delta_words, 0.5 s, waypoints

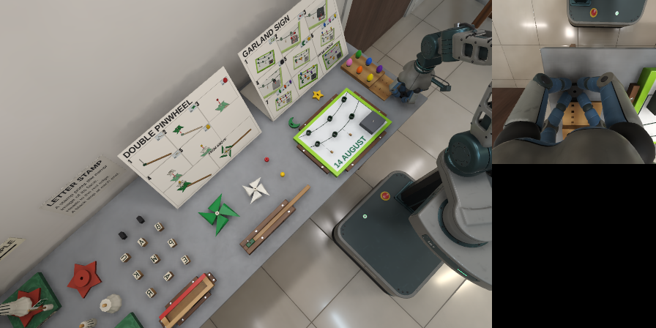R 474 1023 606, 0 100 1, -100 0 3, 22, tips 0 -19 157, 21 0 157, 0 21 157, -19 0 157. Base. Camera 1040, -10 94 32, 99 11 0

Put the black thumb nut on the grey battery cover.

R left 7 up 42 near 7 ccw 16 close 16t500509496i486500493m500486493r514500493 B500500500
